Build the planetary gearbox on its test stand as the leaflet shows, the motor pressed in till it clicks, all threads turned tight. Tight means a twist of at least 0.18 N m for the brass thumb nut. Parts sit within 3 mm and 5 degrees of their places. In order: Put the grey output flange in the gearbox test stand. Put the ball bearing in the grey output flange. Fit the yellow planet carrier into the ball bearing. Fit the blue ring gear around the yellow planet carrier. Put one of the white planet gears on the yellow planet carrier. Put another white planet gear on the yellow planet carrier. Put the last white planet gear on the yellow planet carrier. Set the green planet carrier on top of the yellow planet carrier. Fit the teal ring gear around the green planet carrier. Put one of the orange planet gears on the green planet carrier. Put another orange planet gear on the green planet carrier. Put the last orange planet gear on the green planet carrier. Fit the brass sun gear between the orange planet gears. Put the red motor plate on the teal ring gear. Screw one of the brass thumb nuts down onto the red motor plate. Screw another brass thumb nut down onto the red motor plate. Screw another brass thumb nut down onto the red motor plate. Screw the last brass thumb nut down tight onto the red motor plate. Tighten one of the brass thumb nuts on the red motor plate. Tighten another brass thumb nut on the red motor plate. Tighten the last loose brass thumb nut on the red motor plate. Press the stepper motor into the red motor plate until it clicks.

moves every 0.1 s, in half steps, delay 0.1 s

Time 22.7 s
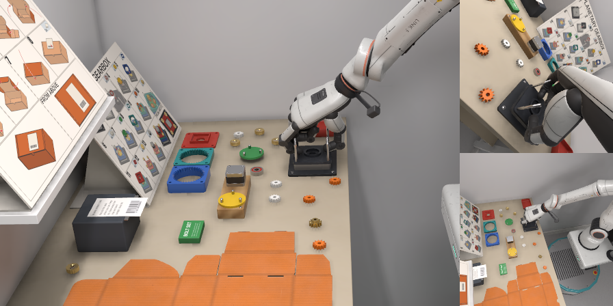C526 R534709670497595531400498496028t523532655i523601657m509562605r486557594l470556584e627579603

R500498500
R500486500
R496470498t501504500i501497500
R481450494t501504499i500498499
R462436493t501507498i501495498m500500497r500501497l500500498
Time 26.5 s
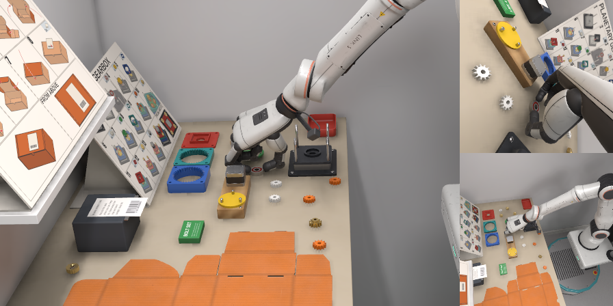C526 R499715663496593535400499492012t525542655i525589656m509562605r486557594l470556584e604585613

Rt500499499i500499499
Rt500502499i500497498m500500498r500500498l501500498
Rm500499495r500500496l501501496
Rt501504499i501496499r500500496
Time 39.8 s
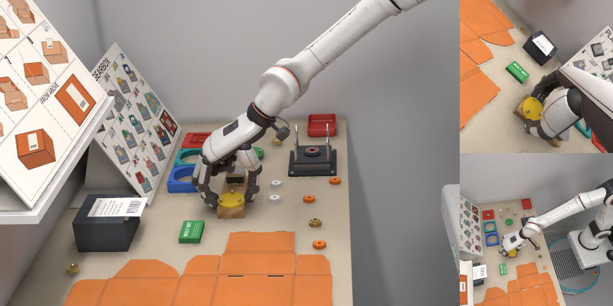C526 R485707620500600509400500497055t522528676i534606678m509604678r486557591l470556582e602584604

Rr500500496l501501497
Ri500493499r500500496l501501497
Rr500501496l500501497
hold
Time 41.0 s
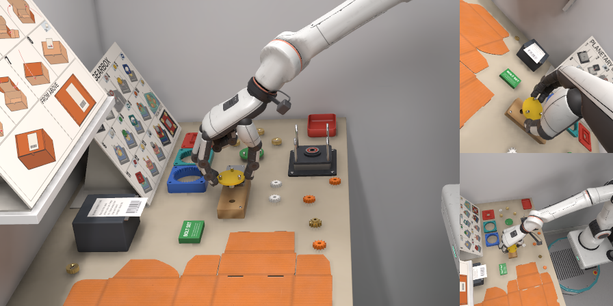C526 R486691621499600509400500497054t521529677i534604678m509604678r486560580l469559573e610582603

R555442556
R574458572
R587476585
R596490593499498498500
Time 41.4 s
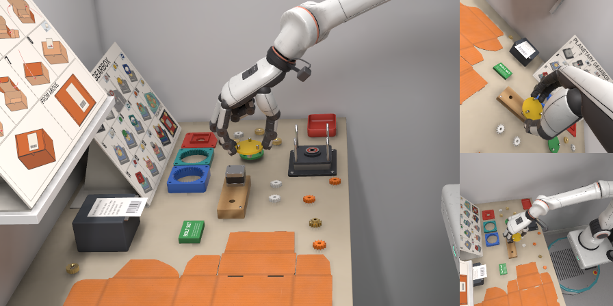C526 R499680634499600509400499497054t521528677i534604678m509604678r486561579l469559572e622580602

R597500595
R597502597
R592506591
R583510583
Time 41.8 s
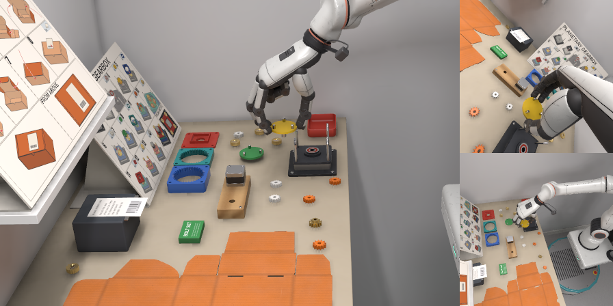C526 R519679655498600508400498496054t521528677i534604678m509604678r486561579l469559572e631579599

R569524568
R551540551
R534554532
R519560518
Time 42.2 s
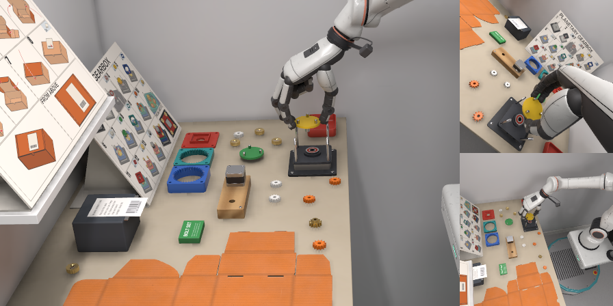C526 R532685668498600508400498496054t521528677i534604678m509604678r486561579l469559572e631579599

R509552508
R504540502
R502522499
hold
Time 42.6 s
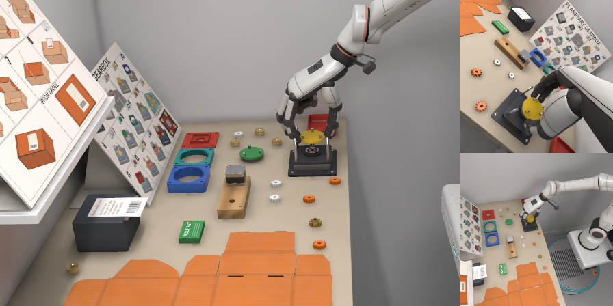C526 R534696669499600508400500496054t521528677i534604678m509604678r486561579l469559572e627579604

R502500499
hold
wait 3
R499500498
hold
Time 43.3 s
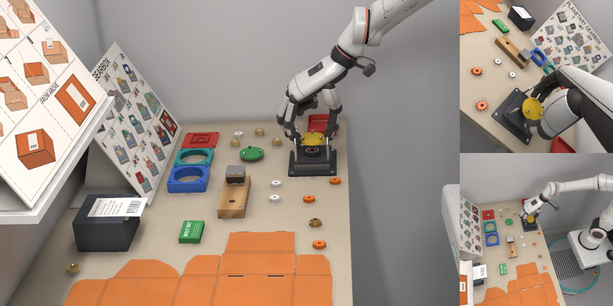C526 R534696669499600508400500496054t521528677i534604678m509604678r486561579l469559572e627579604

hold
hold
R500500500497500500500
R500502500496500498500
hold
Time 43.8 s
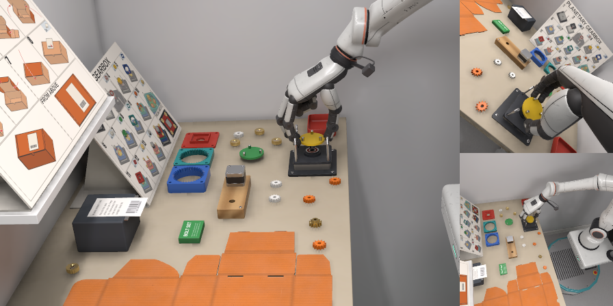C526 R534697669500600507400500496054t521528677i534604678m509604678r486561579l469559572e626580604

R500504500
R500504500
R502506499
R502504499
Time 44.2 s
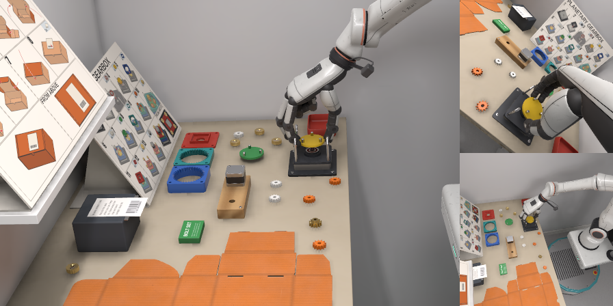C526 R534698669500600507400501496054t521528677i534604678m509604678r486561579l469559572e625580605

R502504499
R500502500
hold
hold
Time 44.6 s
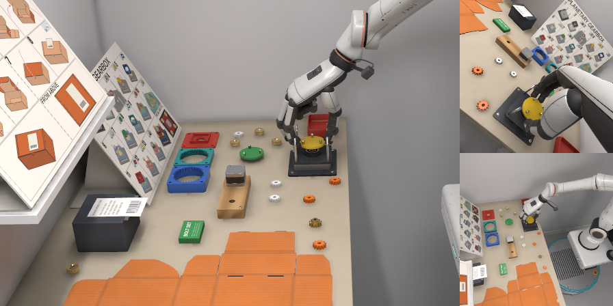C526 R534699669500600507400501496054t521528677i534604678m509604678r486561579l469559572e625580606

hold
R502502499
R502508499
R500512500
R500514500
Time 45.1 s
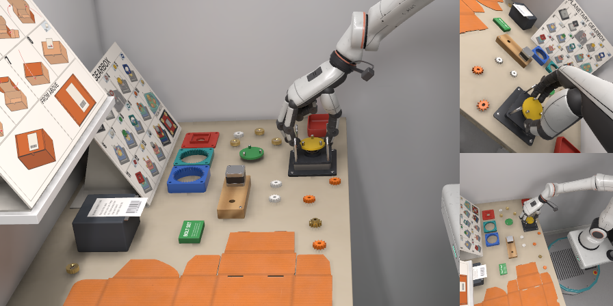C526 R534700669500600507400501496054t521528677i534604678m509604678r486561579l469559572e625580606

R502512499
R502510499t501509499i499496500m500496499
Rt500503500i500499500m500499500
Rt500499500i500501500m500501500
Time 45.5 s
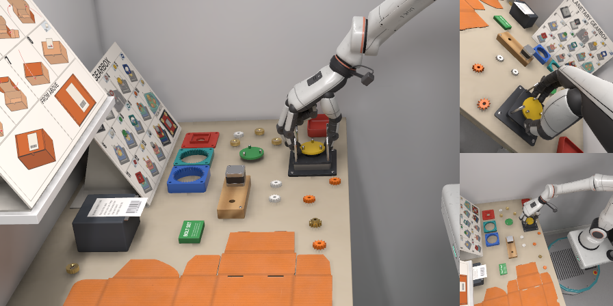C526 R534702669500600507400501496054t521528677i534605678m509604678r486561579l469559572e624580607

Rt500499500i500501500m500501500
Rt500498500i500502500m500502500
Rt500498500i500503500m500502500
Rt500495500i500505500m500505500r500499502l500499502
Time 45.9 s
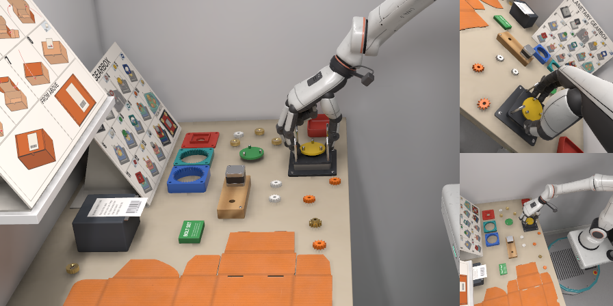C526 R534702669500600507400501496059t521526677i534606678m509606678r486561579l469559572e624580607

Rm500505500r500500505
Rr500497508l501497507
Rt500499500r500498504l501499504
Rr500496506l501498507
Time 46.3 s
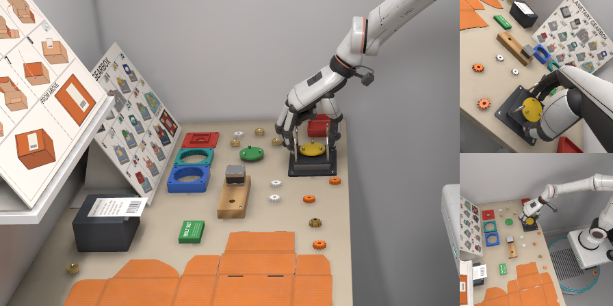C526 R534702669500600507400501496068t521522677i534611678m509611678r486559586l469557577e624580607

Rr500497505l501499506
hold
Rr500500503
Rr500501502l501500501
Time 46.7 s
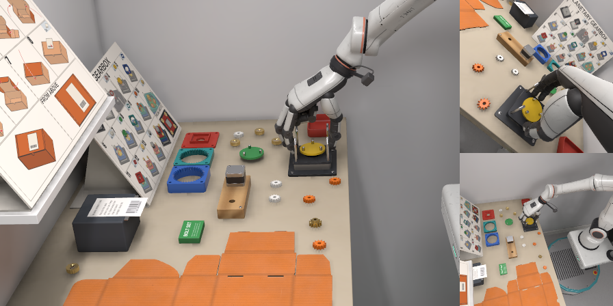C526 R534702669500600507400501496068t521521677i534611678m509611678r486556592l470556584e624580607

R502496499r500501502
R502486499l500500501
R500470500
R500452500
R497442500t500498500i499503500m500503500
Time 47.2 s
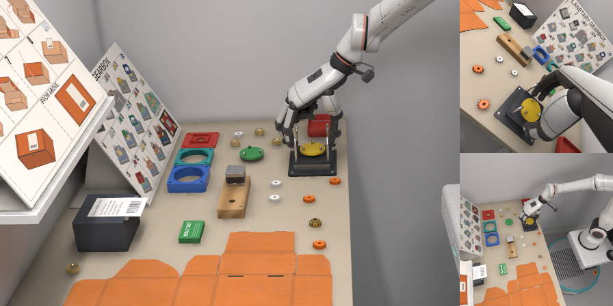C526 R534699669500600507400500496068t521521677i534611678m509611678r486557593l470556585e625580606

R488446497t500492500i499508500m500508500
R471456495497502500500t500487500i500513500m500513500
R446474491t500487500i500513500m500513500
R422492486497504500500
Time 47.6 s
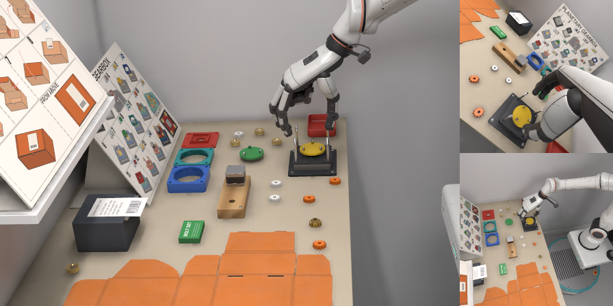C526 R531688669500600506400500497083t521514677i533619678m509619678r486557593l470556585e628579603

R398500482497506500500
R380500478498506501500
R369502476498506504500
R365504474498508504500
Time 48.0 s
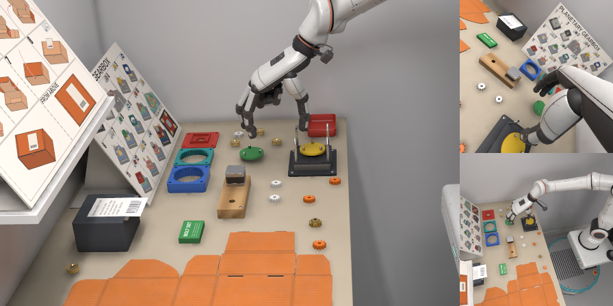C526 R510687665502600504400502500099t521506677i533627678m509627678r486557593l470556585e617581610

R365510474498508504500
R365518474496508505500
R375526477498506507500
R389528479499506506500
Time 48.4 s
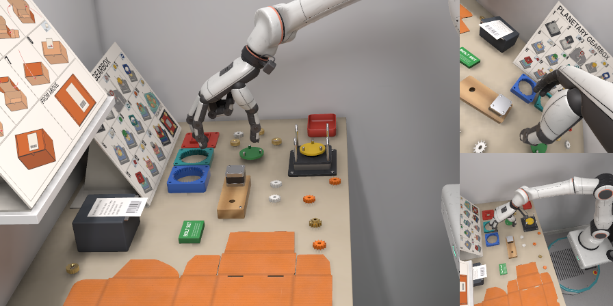C526 R481690659503600501400503506100t521506677i533627678m509627678r486557593l470556585e598588617

R411526482499504506500
R435522487499504506500
R462516493
R482510496
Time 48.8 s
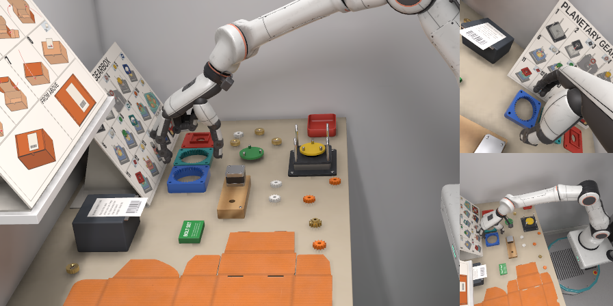C526 R461696655503600500401503510100t521506677i533627678m509627678r486557593l470556585e583596620

R494504499
hold
hold
hold
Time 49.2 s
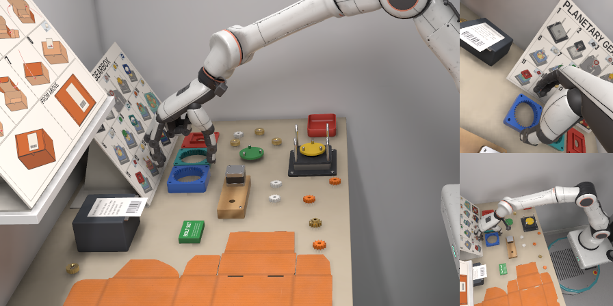C526 R458698655501600500401501510100t521506677i533627678m509627678r486557593l470556585e581598620

hold
hold
R503498500
hold
R503498500
R503498500
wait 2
R502506499
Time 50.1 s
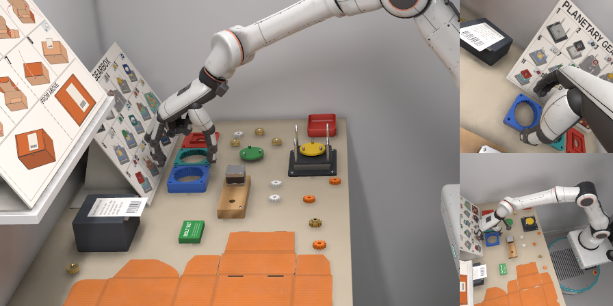C526 R458698655500600500401500510100t521506677i533627678m509627678r486557593l470556585e581597620

R502516499
R502528499
R503534500
R503534500
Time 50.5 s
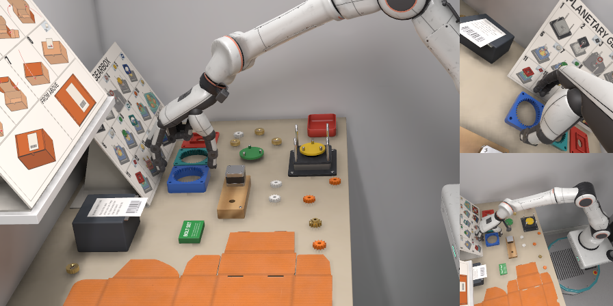C526 R458703655501600500401501510100t521506677i533627678m509627678r486557593l470556585e580598620

R503528500
R502520499
R502514499
R502506499
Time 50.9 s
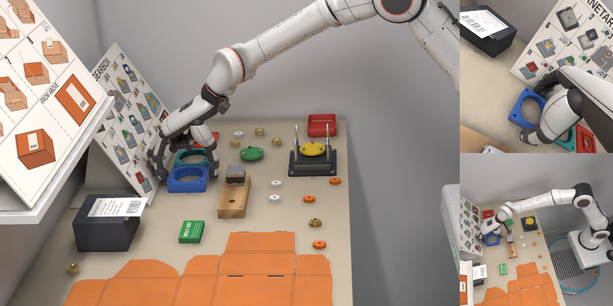C526 R458708655501600500401501510100t521506677i533627678m509627678r486557593l470556585e578600621

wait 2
Rt500502500i500498500m500497500
Rt500504500i500495500m500495500
Rm500495500
Rt500504500i500495500m500495500
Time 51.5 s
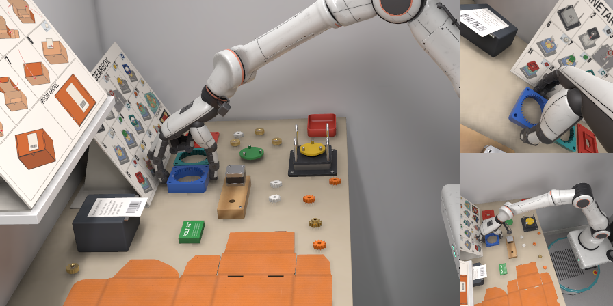C526 R458709655501600500401501510096t521508677i533625678m509625678r486557593l470556585e578600621

Rt500504500i500495500m500495500
Ri500495500m500495500
Ri500499500m500499500
Rt501510500i500497500m500497499r500501497l501500497
Rt501516500i500494500m500494499r500500496l501501496
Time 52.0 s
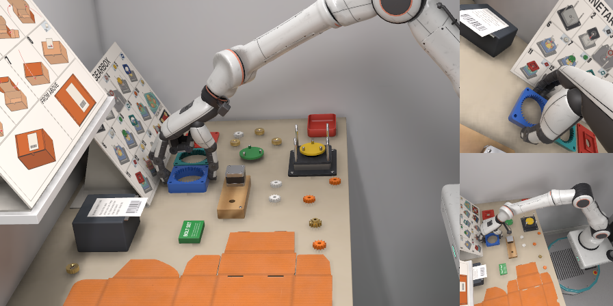C526 R458709655501600500401501510089t521510677i534620678m509620678r486557593l470556585e578600621

Rt501517500m500493499r500500496
Rt501517499i499491500m500491499r500500496l501501496
Rr500500496
Rr500500496l501501497
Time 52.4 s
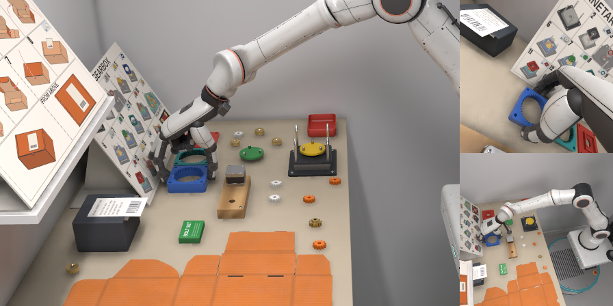C526 R458709655501600500401501510087t521512677i534620678m509620678r486557588l470557579e578600621

Rr499501496l500501497
hold
R503496500t500517499r500501496l500501497
R503488500
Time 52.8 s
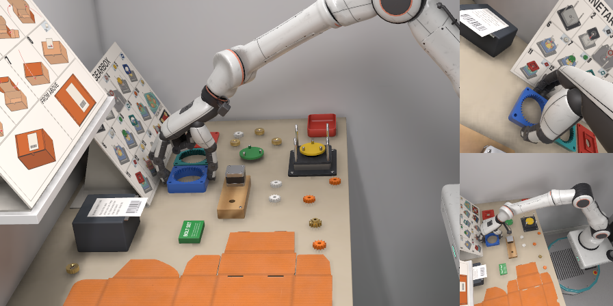C526 R458709655500600500401500510087t522512677i533620678m509620678r486558584l470558576e578600621

R503474500r500501497l500501497
R514456502
R532442506r499502498
R557428509
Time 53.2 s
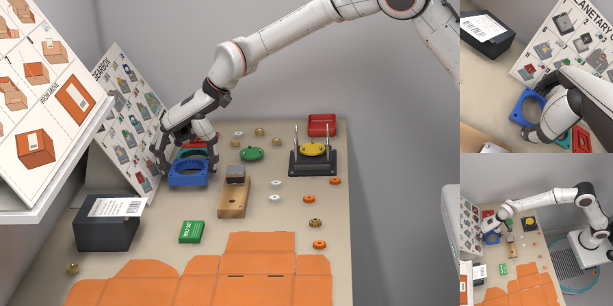C526 R460703655500600500401500510087t521512677i533620678m509620678r486559580l469559573e581598620

R581420514
R604418519
R623422523
R634428524
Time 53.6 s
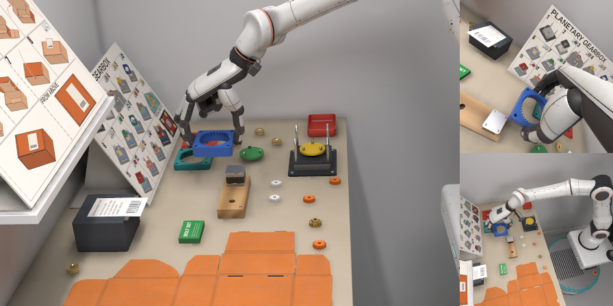C526 R479686659499600500401499510087t521512677i533620678m509620678r486560580l469559573e597588616

R638438523
R639454525
R635474526
R623500523
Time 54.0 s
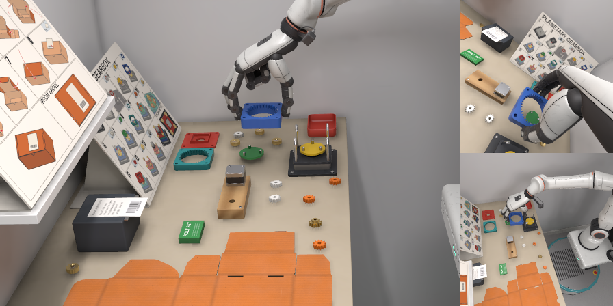C526 R508674665498600501401498511087t521512677i533620678m509620678r486560580l469559573e620580607

R613522520
R589538515
R564546512
R535542506
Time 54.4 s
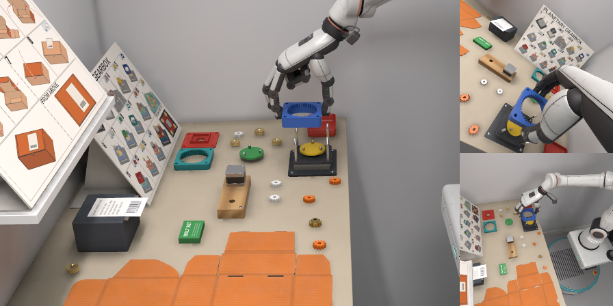C526 R530680669498600500401498510087t521512677i533620678m509620678r486560580l469559573e630579600

R517530502
R507514500
R503504500
hold
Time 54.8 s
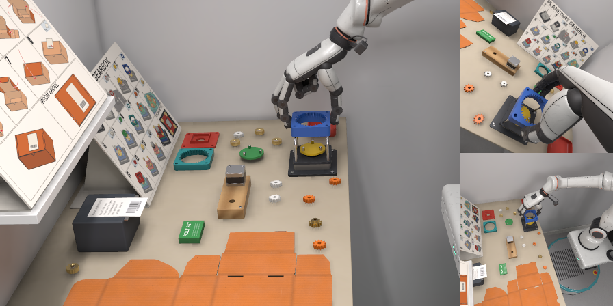C526 R534685669500600500401500510087t521512677i533620678m509620678r486560580l469559573e630579600

R500500500502500499500
hold
R502498499
hold
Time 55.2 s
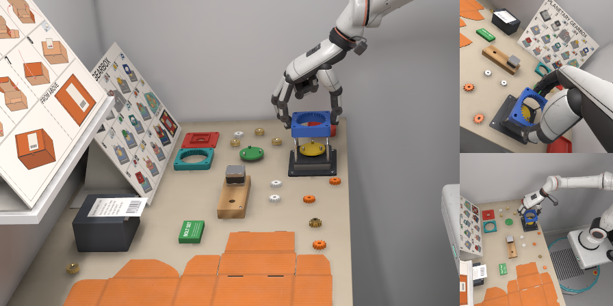C526 R534685670500600501401500510087t521512677i533620678m509620678r486560580l469559573e630579600

hold
R499502498497500500500
R499504498
R500504500
R502504499
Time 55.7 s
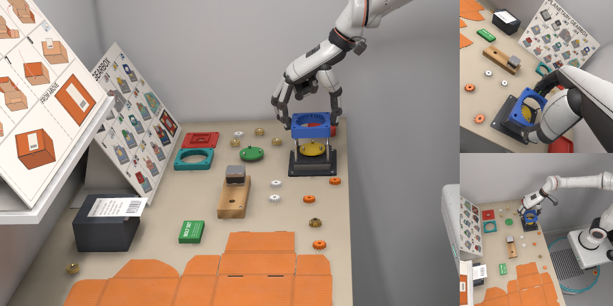C526 R533686669501600499401501510087t521512677i533620678m509620678r486560580l469559573e629579601

R502506499
R502506499
R502506499
hold
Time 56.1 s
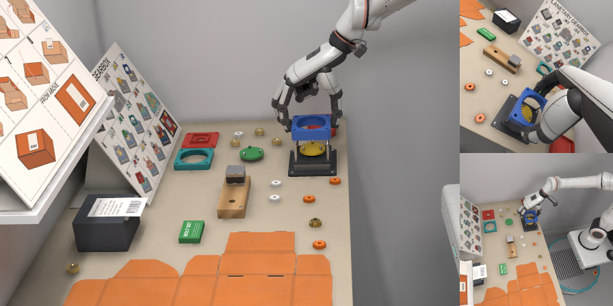C526 R534688669501600499401501510087t521512677i533620678m509620678r486560580l469559573e629579601

hold
hold
R500504500
R500510500
R500520500
